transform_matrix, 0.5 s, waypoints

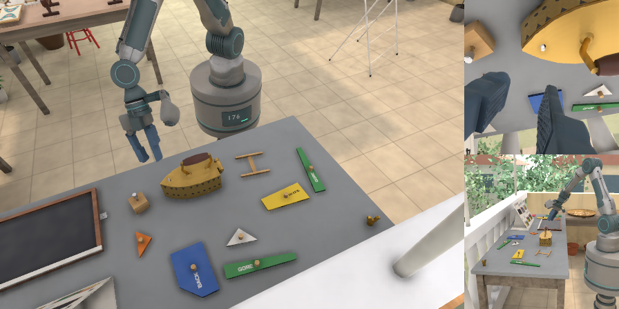R 486 -369 186, 49 6 -87, 32 92 25, 32. Base. Camera 1075 -297 793, -64 18 -75, 32 95 -4
matrix: -0.809 0.319 0.494 0.486 0.398 0.915 0.061 -0.369 -0.433 0.246 -0.867 0.186; gripper: 0.032
base: 0.000 0.000 0.000

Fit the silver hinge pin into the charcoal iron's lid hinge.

matrix: -0.297 0.708 0.641 0.490 0.935 0.350 0.047 -0.408 -0.191 0.613 -0.766 0.179
